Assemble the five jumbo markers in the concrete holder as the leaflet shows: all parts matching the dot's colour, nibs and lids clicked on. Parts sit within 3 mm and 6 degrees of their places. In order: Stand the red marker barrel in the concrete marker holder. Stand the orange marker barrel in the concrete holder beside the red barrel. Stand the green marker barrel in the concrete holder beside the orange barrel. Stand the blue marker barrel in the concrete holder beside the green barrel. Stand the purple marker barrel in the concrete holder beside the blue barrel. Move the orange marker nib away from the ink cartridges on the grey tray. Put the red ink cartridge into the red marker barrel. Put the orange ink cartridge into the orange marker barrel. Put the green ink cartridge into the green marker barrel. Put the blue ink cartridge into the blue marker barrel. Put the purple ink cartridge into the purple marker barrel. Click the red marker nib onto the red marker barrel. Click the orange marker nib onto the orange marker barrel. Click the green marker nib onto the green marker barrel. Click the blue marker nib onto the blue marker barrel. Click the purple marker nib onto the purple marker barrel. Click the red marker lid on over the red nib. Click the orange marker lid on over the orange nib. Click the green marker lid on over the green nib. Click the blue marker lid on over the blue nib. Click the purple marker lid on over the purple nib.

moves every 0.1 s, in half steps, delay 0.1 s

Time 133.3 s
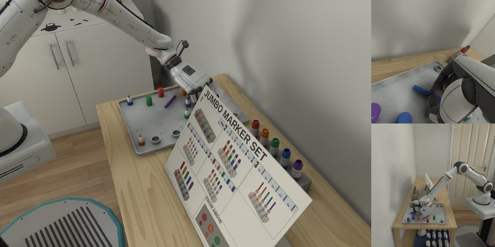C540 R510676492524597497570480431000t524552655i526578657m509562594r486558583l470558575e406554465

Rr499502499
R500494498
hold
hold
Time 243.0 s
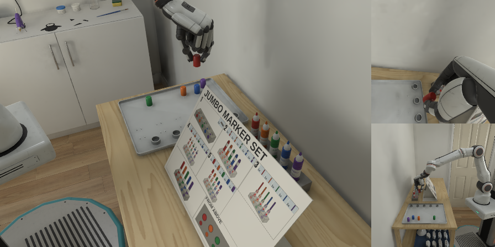C540 R505616474500600499596499473007t522546676i522586678m510564590r485561580l469559572e380523436

R574522425498516496500
R571524427498516496500
R572526425498516496500
R572528425498514496500
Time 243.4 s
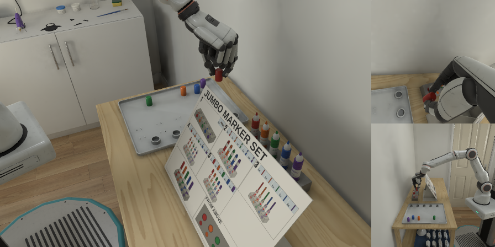C540 R521622457501600499592499462007t522546676i522586678m510564590r485561580l469559572e392528435

R572528425498514496500
R571528427498512496500
R569524429498510496500
R561516436498508496500
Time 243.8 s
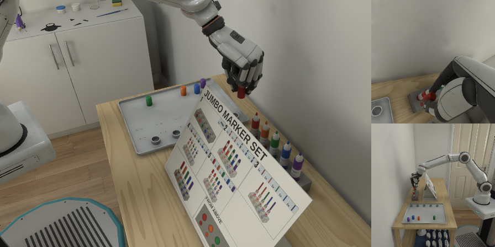C540 R537628441501600498588498453007t522546676i522586678m510564590r485561580l469559572e405537433

R545510453498506496500
R528510474498504496500
R511514491t501520494m499500499r500501499
R500508498
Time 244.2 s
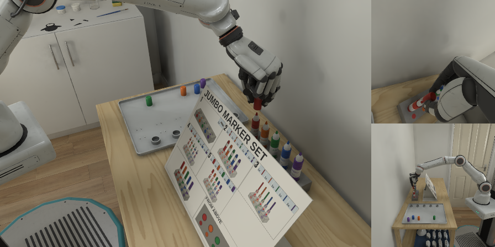C540 R546631433502600498587498450007t522546676i522586678m510564590r485561580l469559572e413545430

hold
hold
hold
R498498502
hold
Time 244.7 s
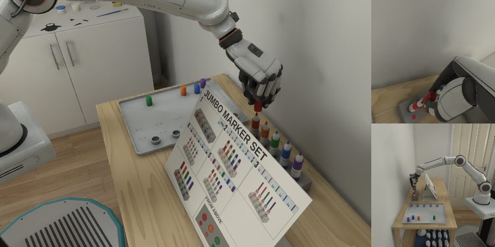C540 R546632432503600498587496450008t522546676i522586678m509564589r486561579l469559572e413545430

R496498502
R496498504
hold
hold
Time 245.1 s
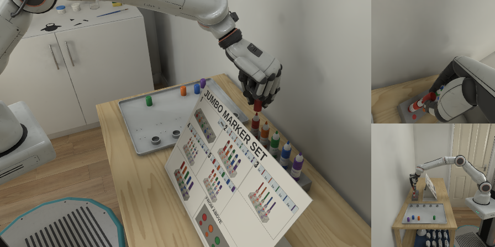C540 R546632433503600498587496450008t522546676i522586678m509564589r486561579l469559572e413545430

hold
R496510500
R496522500502500500500
R498532500
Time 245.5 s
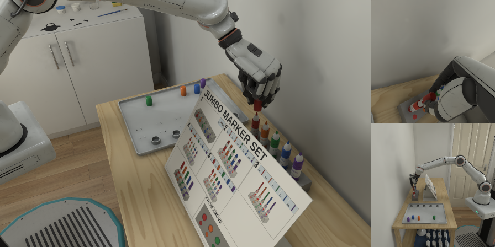C540 R546633433503600498587496450008t522546676i522586678m509564589r486561579l469559572e413545431

R498530500
R496528500
R496526500
R496524500
